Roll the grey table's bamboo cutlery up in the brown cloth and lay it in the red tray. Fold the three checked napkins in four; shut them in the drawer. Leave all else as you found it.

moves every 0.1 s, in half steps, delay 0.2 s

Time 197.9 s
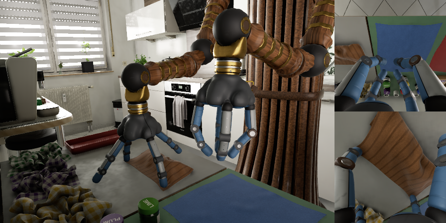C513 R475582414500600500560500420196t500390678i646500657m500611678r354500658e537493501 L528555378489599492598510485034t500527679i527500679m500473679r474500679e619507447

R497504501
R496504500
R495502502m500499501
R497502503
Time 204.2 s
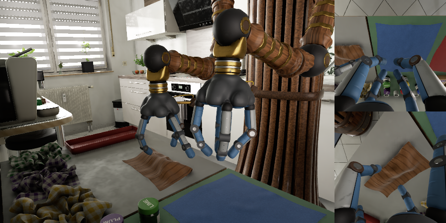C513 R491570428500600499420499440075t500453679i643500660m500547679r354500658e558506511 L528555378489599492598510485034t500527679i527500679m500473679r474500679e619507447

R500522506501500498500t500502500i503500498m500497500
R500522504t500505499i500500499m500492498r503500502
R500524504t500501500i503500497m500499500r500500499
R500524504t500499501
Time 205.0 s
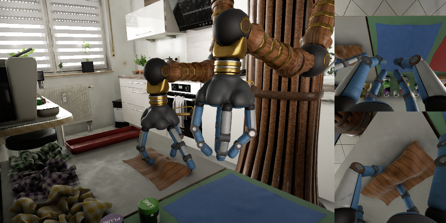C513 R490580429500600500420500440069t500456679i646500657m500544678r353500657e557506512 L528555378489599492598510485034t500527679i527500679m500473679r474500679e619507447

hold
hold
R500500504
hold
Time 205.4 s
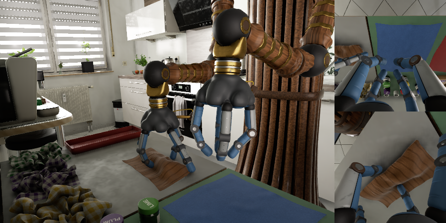C513 R490581428500600500420500440070t500456679i646500657m500545679r354500657e557506512 L528555378489599492598510485034t500527679i527500679m500473679r474500679e619507447

hold
R501504503
R501506503
R500506504
R500508504
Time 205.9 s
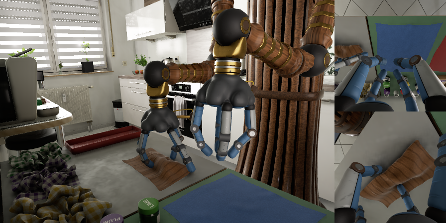C513 R490581429500600500420500440070t500456679i646500657m500545679r354500657e557506512 L528555378489599492598510485034t500527679i527500679m500473679r474500679e619507447

hold
hold
hold
hold
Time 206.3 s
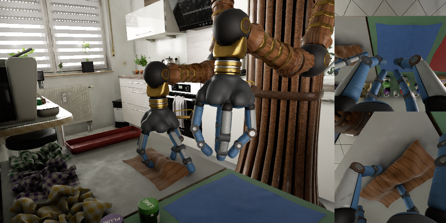C513 R490581428500600500420500440069t500456679i646500657m500544678r354500657e557506512 L528555378489599492598510485034t500527679i527500679m500473679r474500679e619506447

hold
Rt500501499m500499500
Rt500505499i497500503m500494499r502500502
Rt500508497i493500506m500490497r506500505
R502506505t500508498i493500506m500489497r510500508
Rt500506498i492500506m500491497
R500504504t500504500i492500506r508500506
Rt500503500i492500506r508500506
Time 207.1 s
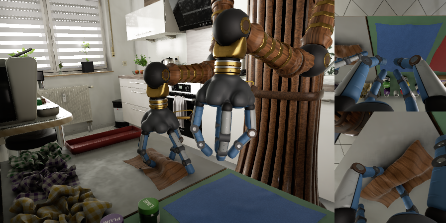C513 R490582429501600500420500440052t500463676i640500663m500535676r361500664e557506512 L528555378489599492598510485034t500527679i527500679m500473679r474500679e619507447

R501506503i492500505m500500501r508500505
Rt500500501i492500505m500502502r508500505
Rt500498501i494500504m500503502r504500502
Rt500502500i494500503m500498500r504500502
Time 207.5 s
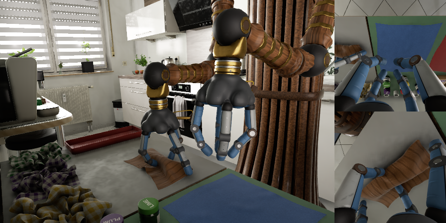C513 R490582429501600500420501440046t500466676i631500669m500532675r369500670e557506512 L528555378489599492598510485034t500527679i527500679m500473679r474500679e619506447

R500508504i495500503m500497499r505500502
Rt500504500i496500502m500495499r506500503
Ri495500502m500495499r507500503
Rt500504499i496500502
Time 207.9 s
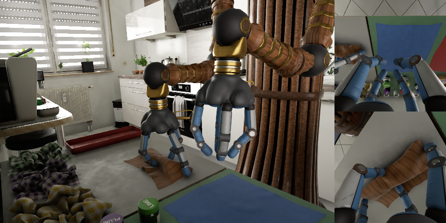C513 R490582429501600500420501440046t500466676i623500674m500532676r376500673e557506512 L528555378489599492598510485034t500527679i527500679m500473679r474500679e619506447

Rt500504499i495500502m500496499r504500502
Rt500504499
hold
Rt500503500m500498500
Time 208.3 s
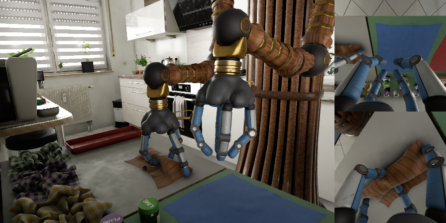C513 R490582429501600500420501440038t500469676i618500676m500527675r383500676e557506512 L528555378489599492598510485034t500527679i527500679m500473679r474500679e619506447

R500508504m500498500r502500501
Rm500497499
Rt500502500
Rt500503500
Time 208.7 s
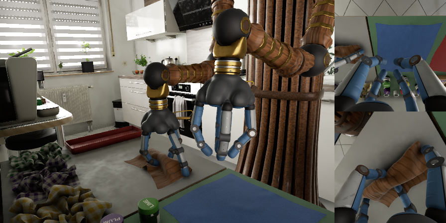C513 R490582429501600500420501440033t500472676i617500676m500525675r383500676e557506512 L528555378489599492598510485034t500527679i527500679m500473679r474500679e619506447

Rm500498500
hold
Rm500498500
Rt500503499m500497499
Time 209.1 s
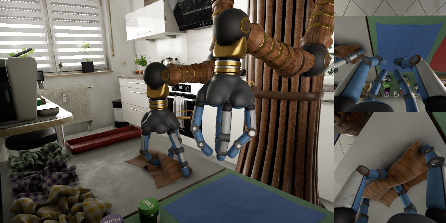C513 R490582429501600500420501440031t500474676i617500676m500524674r384500677e557506512 L528555378489599492598510485034t500527679i527500679m500473679r474500679e618506447

R499508504
hold
hold
R500506504
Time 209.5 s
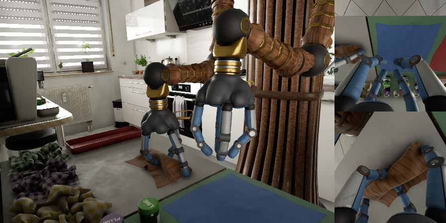C513 R490582428501600500420501440030t500474676i617500676m500523675r384500677e557506512 L528555378489599492598510485034t500527679i527500679m500473679r474500679e618506447

R500508504
hold
hold
hold
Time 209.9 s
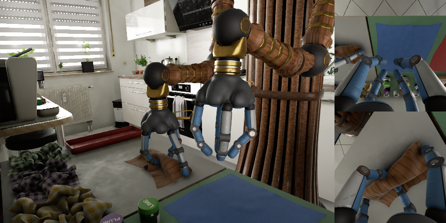C513 R490582428501600500420501440030t500474676i617500676m500523675r384500677e557506512 L528555378489599492598510485034t500527679i527500679m500473679r474500679e618506447

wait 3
R500500504
hold
R500498504m500497499
R501492503
R501490503
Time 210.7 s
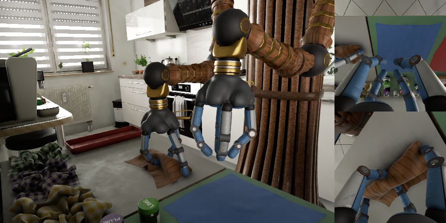C513 R490582429501600500420501440030t500474676i617500676m500523675r384500677e557506512 L528555378489599492598510485034t500527679i527500679m500473679r474500679e619507447

R501492503
R500494504t500502500
R501492503m500498500
R501492503
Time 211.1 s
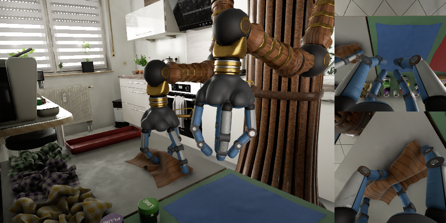C513 R490580429500600500420500440026t500476675i616500677m500521674r384500677e557506512 L528555378489599492598510485034t500527679i527500679m500473679r474500679e619507447

R501492503t500502500m500498500
hold
Rt500502500m500498500
R499500504t500502500
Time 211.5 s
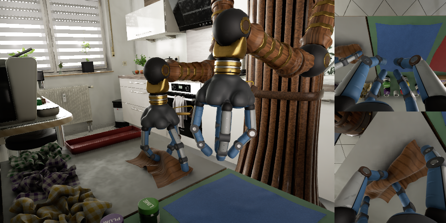C513 R490578429500600500420500440022t500478675i616500677m500519674r384500677e557506512 L528555378489599492598510485034t500527679i527500679m500473679r474500679e619507447

Rm500498500
Rt500502500m500498500
Rm500497499
Rt500502500
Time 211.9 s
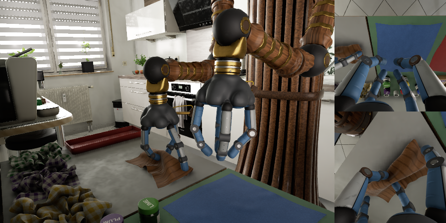C513 R490578429500600500420500440018t500480675i616500677m500518674r385500677e557506512 L528555378489599492598510485034t500527679i527500679m500473679r474500679e619507447

Rm500498499
Rt500502499m500498499
hold
Rm500498500
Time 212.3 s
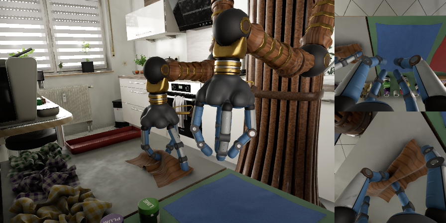C513 R490578429500600500420500440014t500482676i616500677m500516674r385500677e557506512 L528555378489599492598510485034t500527679i527500679m500473679r474500679e619507447

Rt500501500
hold
Rt500502500m500498499
Rt500504498m500495497r499500500
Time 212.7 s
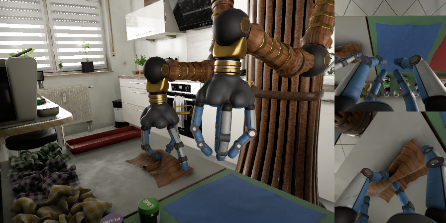C513 R490578429500600500420500440013t500483675i616500677m500515674r385500677e557506512 L528555378489599492598510485034t500527679i527500679m500473679r474500679e619507447

Rt500506497m500492496
hold
Rr501500500
hold
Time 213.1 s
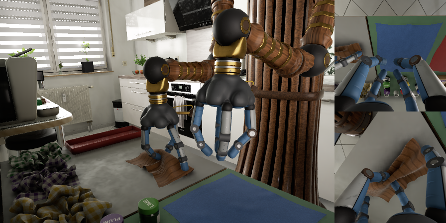C513 R490578429500600500420500440008t500485674i616500677m499513673r383500677e557506512 L528555378489599492598510485034t500527679i527500679m500473679r474500679e619507447

Rt500502500m501496499
Rt500498502i503500499m501502502r496500498
Ri508500496m501503502r491500495
Rt500500501i510500495m500501501r489500494
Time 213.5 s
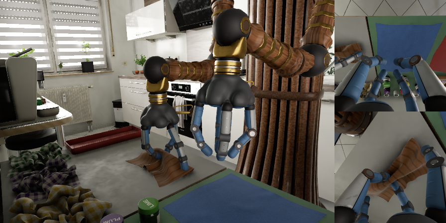C513 R490577429500600500420500440007t500485675i616500677m499512674r385500677e557506512 L528555378489599492598510485034t500527679i527500679m500473679r474500679e619507447

Ri508500496m500498500
Rt500503499m500497499
Rt500504498i501500500m500495498r499500500
Rt500505498i498500501m500494497r502500501
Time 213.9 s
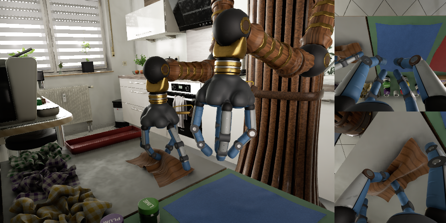C513 R490578429500600500420500440011t500484677i626500672m500514675r375500672e557506512 L528555378489599492598510485034t500527679i527500679m500473679r474500679e619507447

R501500503t500506497m500493496r504500502
R501496503t500506497i497500501m500492496r505500503
R500494504t500506497i496500502m500491496r504500503
R500492504t500506497i494500503m500492495r505500503
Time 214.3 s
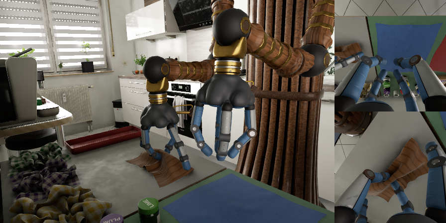C513 R490577428500600500420500440006t500487676i625500673m500512674r376500673e557506512 L528555378489599492598510485034t500527679i527500679m500473679r474500679e619507447

R503490503i494500503m500492495r505500502
R501488503t500506497i495500502
R501488503i496500502r503500501
R501490503
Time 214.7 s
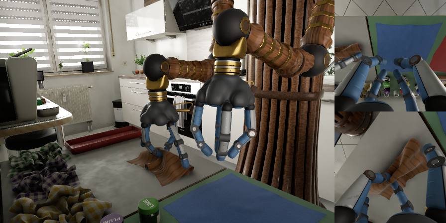C513 R490575429500600500420500440002t500488675i619500676m500510673r382500676e557506512 L528555378489599492598510485034t500527679i527500679m500473679r474500679e619507447

R501490503
R500488504
R500488504
R501490503
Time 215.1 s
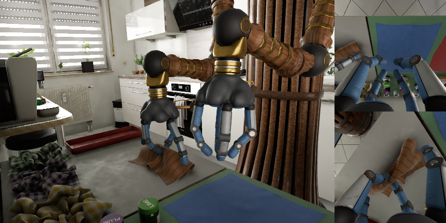C513 R490573429500600500420500440001t500489675i616500677m500510673r384500676e557506512 L528555378489599492598510485034t500527679i527500679m500473679r474500679e619507447

R499490502
R499490502
R501492503
hold
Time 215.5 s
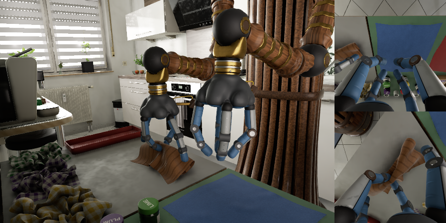C513 R490570429500600500420500440001t500489675i616500677m500510673r384500676e557506512 L528555378489599492598510485034t500527679i527500679m500473679r474500679e619507447

hold
hold
hold
R500500504500496500500
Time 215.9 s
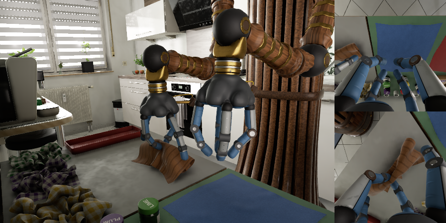C513 R490569428500600500420500440001t500489675i616500677m500510673r384500676e557506512 L528555378489599492598510485034t500527679i527500679m500473679r474500679e619507447

R500498504500490500500
R500498504500484500500
R500498504498480499500
R500496504498474499500
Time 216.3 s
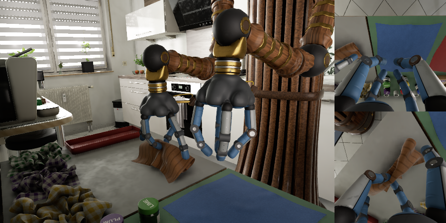C513 R490569429500600500423500436001t500489675i616500677m500510673r384500676e557506512 L528555378489599492598510485034t500527679i527500679m500473679r474500679e619507447

R500494504500470500500
R501496503500470500500
R500496504500470500500
R500496504500470500500
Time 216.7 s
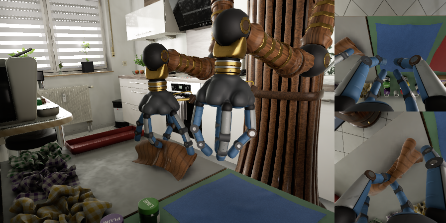C513 R490568429500600500438500421001t500489675i616500677m499510673r384500676e556506513 L528555378489599492598510485034t500527679i527500679m500473679r474500679e619507447

R500496504500470500500
R500498504500470500500
R502498505498470499500
R502498505498470499500
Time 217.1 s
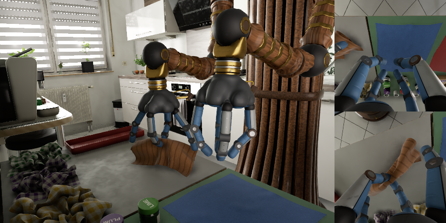C513 R490567429500600500459500409001t500489675i616500677m499510673r384500676e555507514 L528555378489599492598510485034t500527679i527500679m500473679r474500679e619507447

R500498504500470500500
R500498504500470500500
R500498504500472500500
R500500504500470500500
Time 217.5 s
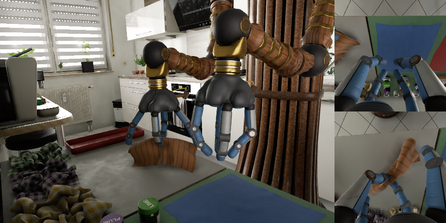C513 R491566429501600500482500402001t500489675i616500677m499510673r384500676e554507515 L528555378489599492598510485034t500527679i527500679m500473679r474500679e619507447

R500500504500470500500
R502500507500470500500
R502498505498470499500
R500498504498470499500
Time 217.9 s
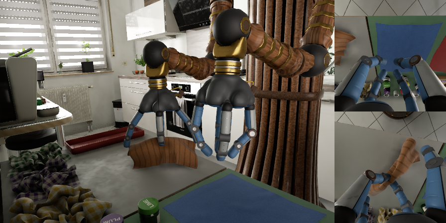C513 R491566430501600500505500400001t500489675i616500677m499510673r384500676e553507516 L528555378489599492598510485034t500527679i527500679m500473679r474500679e619507447

R500498504500470500500
R500500504500470500500
R502500505500470500500
R502500505500470500500
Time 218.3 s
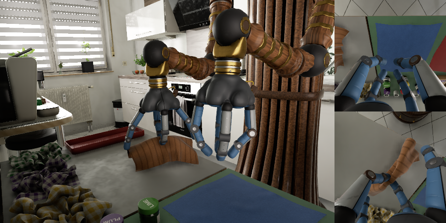C513 R491566430501600500529500404001t500489675i616500677m499510673r384500676e552508517 L528555378489599492598510485034t500527679i527500679m500473679r474500679e619507447

R500500504500470500500e493488480
R500500506500470500500
R502500505500470500500
R502500505500470500500
